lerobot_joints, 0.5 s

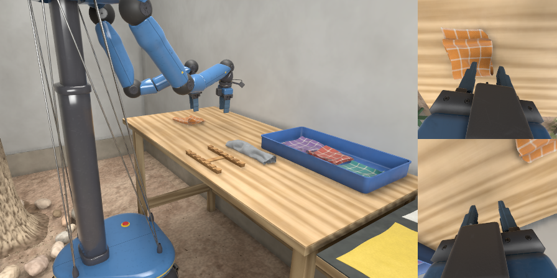R joints -18 33 73 5 -100 -148, 611 -25 103, 6 12 -99, 22 97 13, 47. L joints -16 13 102 -4 -110 2, 506 109 93, 10 4 -99, -22 -97 -6, 45. Torso joints 695. Base. Camera -332 -1317 478, 52 79 -32, 84 -55 1
{"right_j1.pos": -17.6, "right_j2.pos": 32.9, "right_j3.pos": 72.7, "right_j4.pos": 5.5, "right_j5.pos": -100.2, "right_j6.pos": -148.3, "right_grip.pos": 50, "left_j1.pos": -15.9, "left_j2.pos": 12.7, "left_j3.pos": 102.4, "left_j4.pos": -3.8, "left_j5.pos": -110.0, "left_j6.pos": 1.6, "left_grip.pos": 48, "t1.pos": 695.5, "forward.pos": 0.0, "left.pos": 0.0, "turn_left.pos": 0.0}

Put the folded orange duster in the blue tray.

{"right_j1.pos": -19.0, "right_j2.pos": 31.5, "right_j3.pos": 73.2, "right_j4.pos": 7.3, "right_j5.pos": -100.7, "right_j6.pos": -157.5, "right_grip.pos": 50, "left_j1.pos": -17.8, "left_j2.pos": 9.7, "left_j3.pos": 103.8, "left_j4.pos": -5.1, "left_j5.pos": -111.4, "left_j6.pos": 14.0, "left_grip.pos": 48, "t1.pos": 695.5, "forward.pos": 0.0, "left.pos": -0.1, "turn_left.pos": 0.0}
